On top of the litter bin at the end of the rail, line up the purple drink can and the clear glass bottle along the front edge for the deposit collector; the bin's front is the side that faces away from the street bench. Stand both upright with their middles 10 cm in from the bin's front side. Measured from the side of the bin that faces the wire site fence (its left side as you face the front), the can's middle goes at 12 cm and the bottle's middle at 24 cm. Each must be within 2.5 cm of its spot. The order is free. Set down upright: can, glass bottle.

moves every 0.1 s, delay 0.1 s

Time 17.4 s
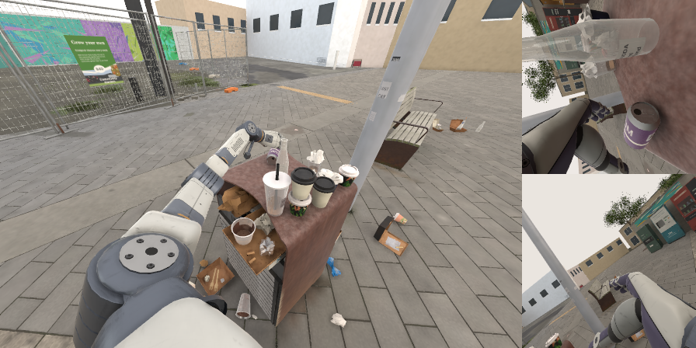C536 R622581237493511599595471510096t515488623i521606624m504606625r487607622l472604602e548617135 L517604463515556582403491523092t515507624i521400626m504400625r488399622l473401605e458583357 E546536

L499511499t500496500i500504500m500504500r500504500l500502501
L499522498500501500500t500487502i500505501m500503500
L500529498500502500500t500497500i500503500m500503500
L500527499t500486501i500506501m500504500
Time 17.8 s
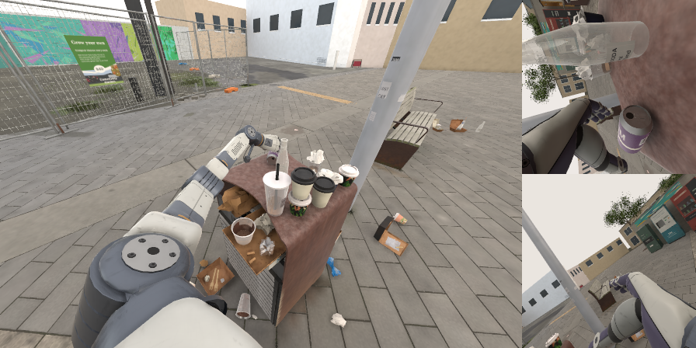C536 R622581237493511599595471510096t515488623i521606624m504606625r487607622l472604602e548617135 L517612463516556581403491525080t515498625i521404626m504403625r488403622l473403606e458586356 E546536

L500524500t500504499i500500499m500501500
L500521501
L500516501t500508499
L501512501
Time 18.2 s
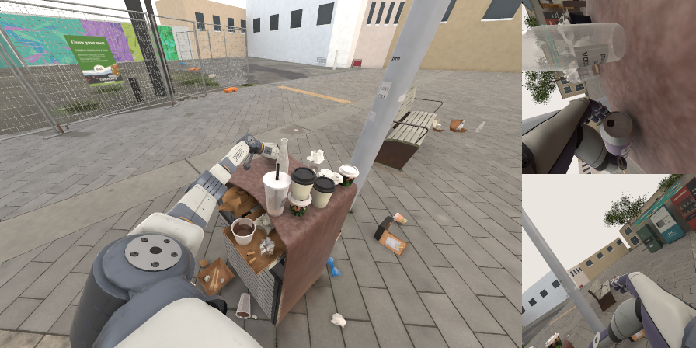C536 R622581237493511599595472510096t515488623i521606624m504606625r487607622l472604602e548617135 L517621463516556581404491525082t515501625i521404625m504404625r488403622l473403606e460589355 E546536

L501507500
L500502500
hold
hold
hold
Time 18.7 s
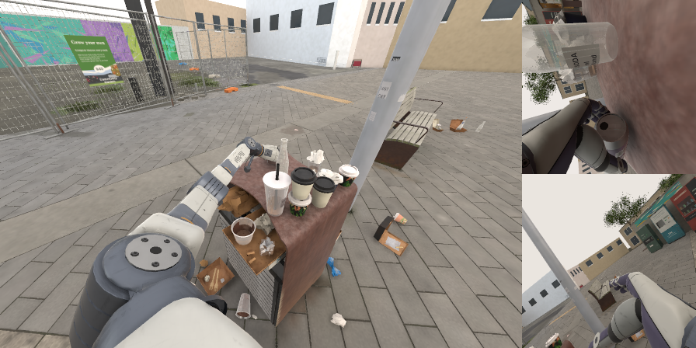C536 R622581237493511599595471510096t515488623i521606624m504606625r487607622l472604602e548617135 L517623463516556581404491525083t515502625i521404625m504404625r488403622l473403606e461590355 E546536

hold
Lt500489500i500512500m500512500r500512500l500510503
Ll500511503
Lt500489500i500512500m500512500r500512500l500512502
Lt500490500m500506500r500510500l499508500
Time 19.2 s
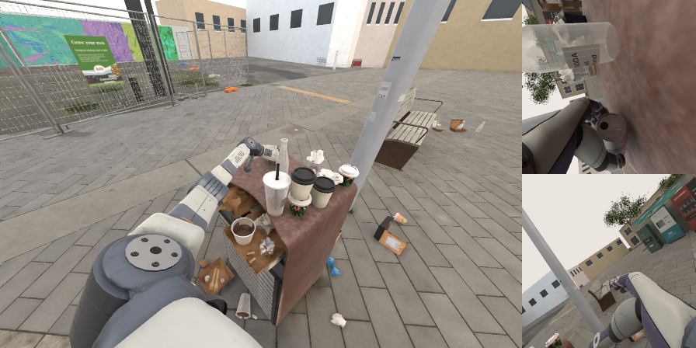C536 R622581237493511599595471510096t515488623i521606624m504606625r487607622l472604602e548617135 L517623463516556581404491525062t515493625i521416625m504415625r488415622l473415610e461590355 E546536

Lt500502500i500501500m500501500r500505500
Lt500497500i500502500r500504500l500501499
Lt500493500i500504500m500502500
Lt500489500i500505500
L500497500m500504499r500501500
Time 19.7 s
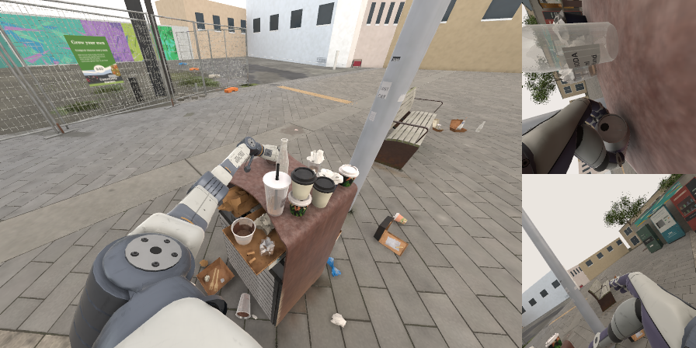C536 R622581237493511599595471510096t515488623i521606624m504606625r487607622l472604602e548617135 L517623463516556581404491525060t515491625i521417625m504416626r488421622l473419609e461590355 E546536

L500492500t501490499i500506499r500502500l500501500
L499486500
L498482500
L497480499i499506500
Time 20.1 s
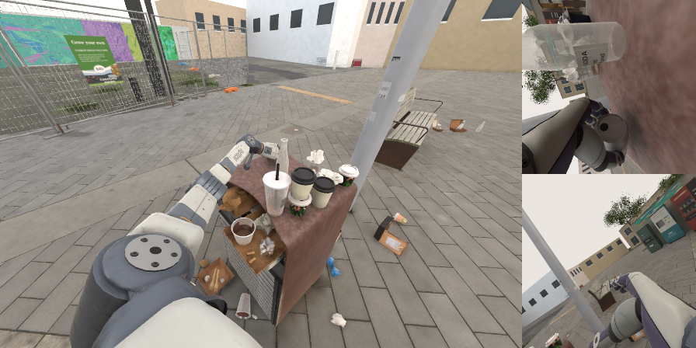C536 R622581237493511599595471510096t515488623i521606624m504606625r487607622l472604602e548617135 L517617463516556581404491525059t515491624i521417625m504417625r488423622l473420609e459588356 E546536

L495481499
L495486499
L498493500e495494502
Le498497501
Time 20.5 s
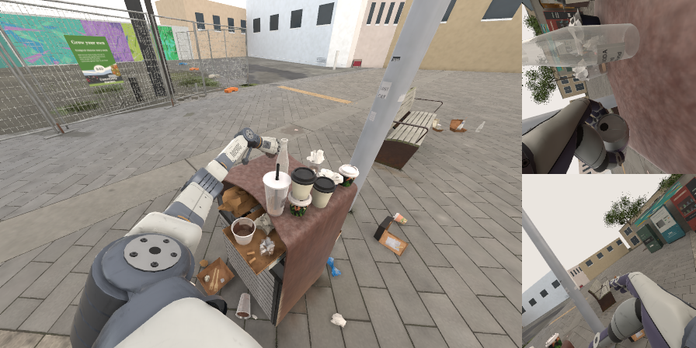C536 R622581237493511599595471510096t515488623i521606624m504606625r487607622l472604602e548617135 L516612463516556581404491525059t515491624i521417625m504417625r488423622l473420609e457586356 E546536

hold
hold
L492493498494496497500
L484486496489491494500
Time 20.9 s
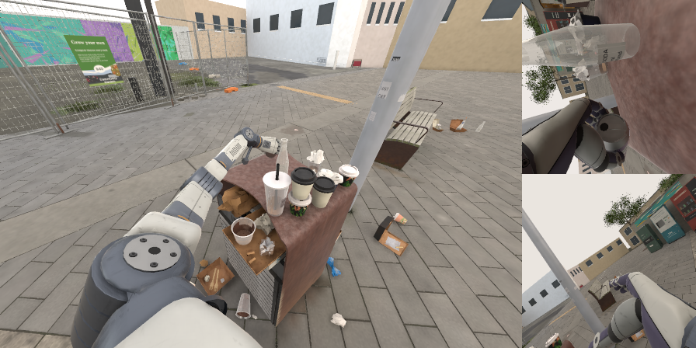C536 R622581237493511599595472510096t515488623i521606624m504606625r487607622l472604602e548617135 L514611462515558580403494523059t515491624i521417625m504417625r488423622l473420609e455585356 E546536

L480484494487489492500
L480487492487489492500
L480488491487489492500
L480489490487489492500
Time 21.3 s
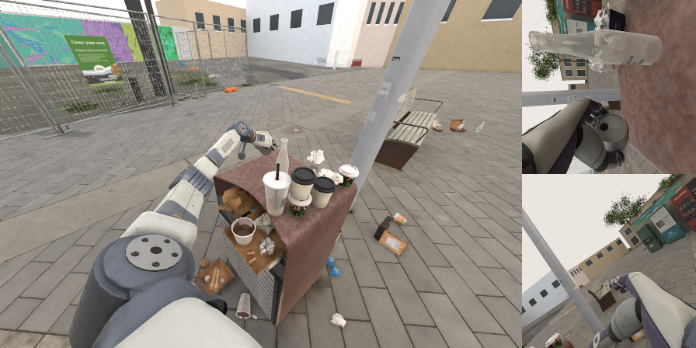C536 R622581237493511599595471510096t515488623i521606624m504606625r487607622l472604602e548617135 L506605459510571570401508507059t515491624i521417625m504417625r488423622l473420609e447584355 E546536

L479490489487489492500
L479491489487489492500t499491500i500506500
L480493488486489492500
L481494487486489492500
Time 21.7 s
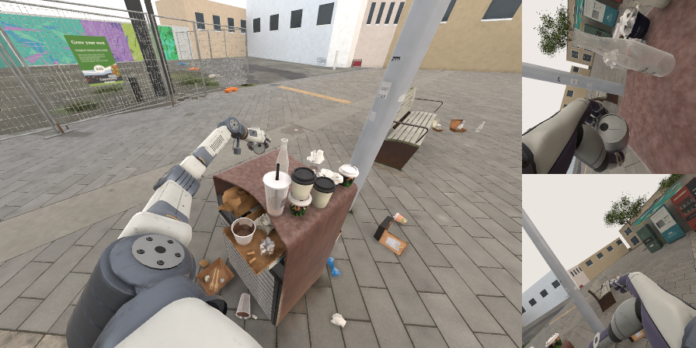C536 R622581237493511599595471510096t515488623i521606624m504606625r487607622l472604602e548617135 L497602453509582556403519487059t515491624i521417625m504417625r488423622l473420609e438582353 E546536

L482494487487489492500e477491494
L482495487487489493500
L482496487487490493500
L483498488487489492500
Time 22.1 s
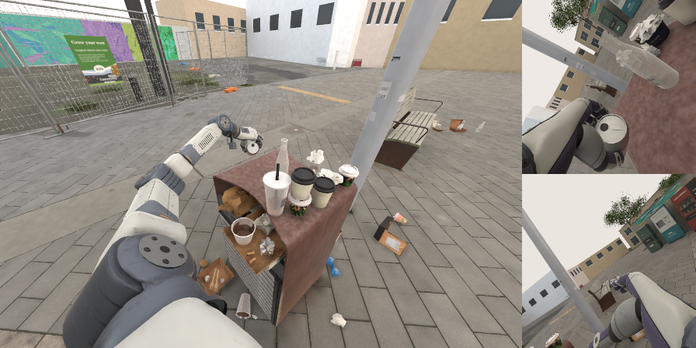C536 R622581237493511599595471510096t515488623i521606624m504606625r487607622l472604602e548617135 L489600447511591541409525468059t514491624i521417625m504417625r488423622l473420609e428578350 E546536

L485498488487489492500
L486499488486489492500
L486499489487489492500
L487501489487489492500
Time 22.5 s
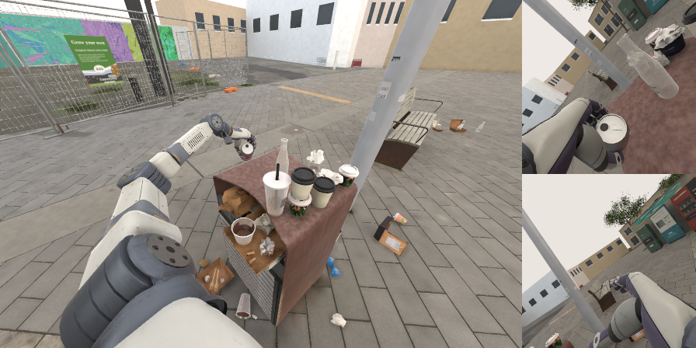C536 R622581237493511599595471510096t515488623i521606624m504606625r487607622l472604602e548617135 L483600442517595525419528448059t514491624i521417625m504417625r488423622l473420609e421575346 E546536

L488502490487489492500
L489502490486489493500t501490500
L491502492487489493500
L492503493487489492500
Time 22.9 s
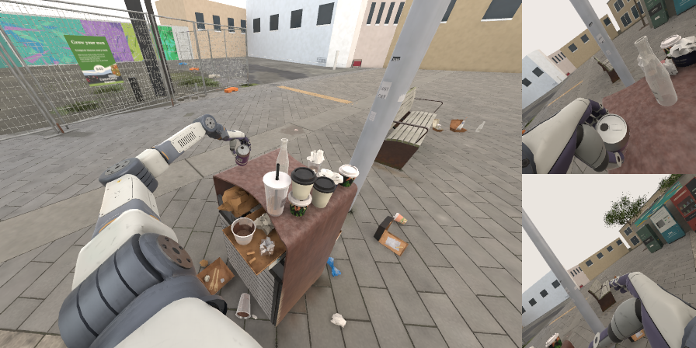C536 R622581237493511599595471510096t515488623i521606624m504606625r487607622l472604602e548617135 L479600437525596509432524431059t515491625i521417625m504417625r488423622l473420609e415570344 E546536

L492505493487489492500
L493505494487489492500
L494505495487489492500
L495506496487489492500
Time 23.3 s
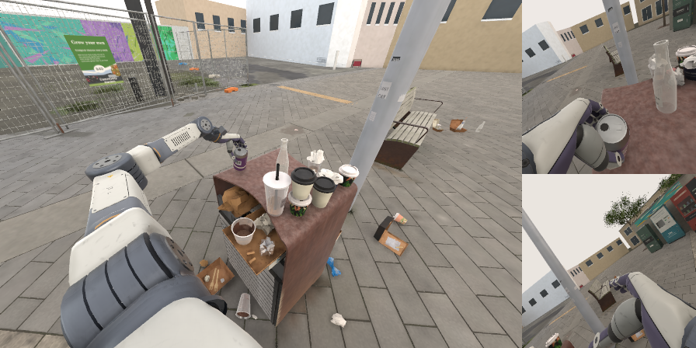C536 R622581237493511599595471510096t515488623i521606624m504606625r487607622l472604602e548617135 L476602434536593496447517417059t515491625i521417625m504417625r488423622l473420609e412565342 E546536

L496507497487489493500
L497508498487490493500
L497508499488491493500
L498508500490491494500
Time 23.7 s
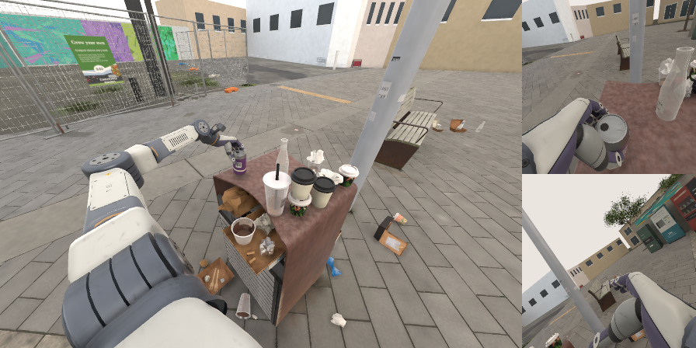C536 R622581237493511599595472510096t515488623i521606624m504606625r487607622l472604602e548617135 L475605432547587485462505408059t515491625i521417625m504417625r488423622l473420609e412565341 E546536

L499508500493494496500
L500510500496497498500e501502500
L500510500e500500499
L500508500e500503499
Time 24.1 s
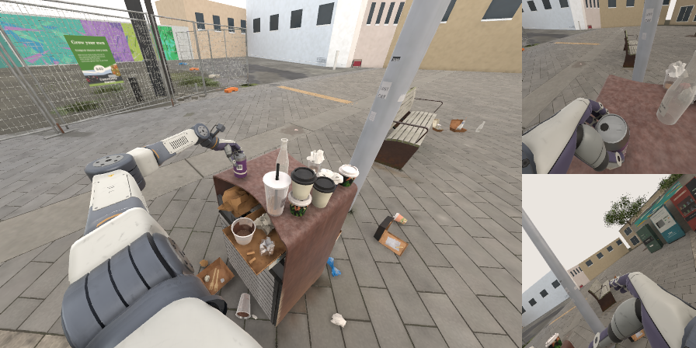C536 R622580237493511599595472510096t515488623i521606624m504606625r487607622l472604602e548617135 L475609432552584482468500405059t515491625i521417625m504417625r488423622l473420609e412565342 E546536

L500506500500500500500e500503499
L500505500e500501499
L500505500e500503499
Le500503499
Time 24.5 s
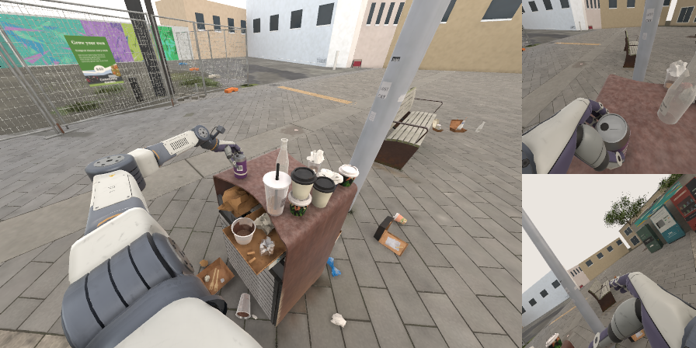C536 R622581237493511599595471510096t515488623i521606624m504606625r487607622l472604602e548617135 L475610433552583483468501405059t516491625i521417625m504417625r488423622l473420609e412566342 E546536

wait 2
Lt500493500i500504500m500502500
Lt500498500i500501500m500501500
Lt500501500i500499500m500499500r500499500l500499500
Lt500503500i500497500m500497500r500496500l500496500
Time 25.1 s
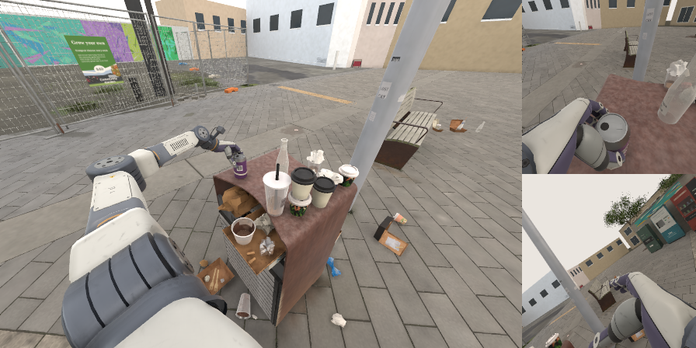C536 R622581237493511599595472510096t515488623i521606624m504606625r487607622l472604602e548617135 L475610433552584483468500405061t516492625i521416625m504416625r488423622l473420609e412567342 E546536

Lt500505500i500495500m500495500r500494500
Lt499512500i500487500m500487500r500481500l500484497
Lt499509500i500489500m500489500
Lm500493500
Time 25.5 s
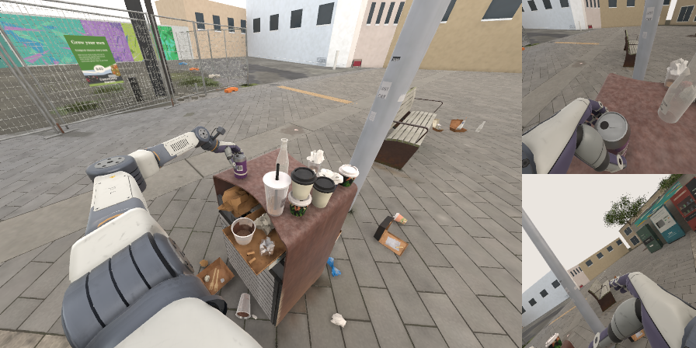C536 R622581237493511599595472510096t515488623i521606624m504606625r487607622l472604602e548617135 L475611432552584482468500405083t515502625i521405626m504405625r488406622l472405607e412567342 E546536

Li500499500l500497499
hold
hold
L500487500
L502474499500499500500
